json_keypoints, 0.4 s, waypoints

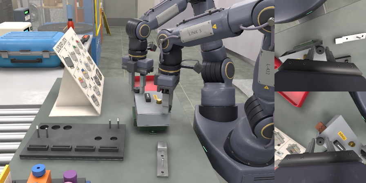R 413 -92 104, 0 0 -100, -75 66 0, 36. L 329 71 103, 0 -1 -100, 43 90 0, 36. Base. Camera 515 888 505, -10 -92 -39, -100 10 2
{"right": {"points": [412.8, -92.5, 223.6, 433.8, -110.7, 103.5, 392.0, -73.7, 103.6]}, "left": {"points": [329.4, 71.5, 222.5, 341.3, 96.1, 102.4, 317.5, 45.6, 102.6]}, "base": [0.0, 0.0, 0.000]}

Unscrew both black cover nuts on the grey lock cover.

{"right": {"points": [413.0, -92.9, 224.0, 420.3, -99.1, 104.0, 405.5, -85.7, 104.0]}, "left": {"points": [328.9, 70.3, 222.4, 333.4, 79.1, 102.3, 324.7, 61.1, 102.4]}, "base": [-0.1, -0.1, 0.000]}
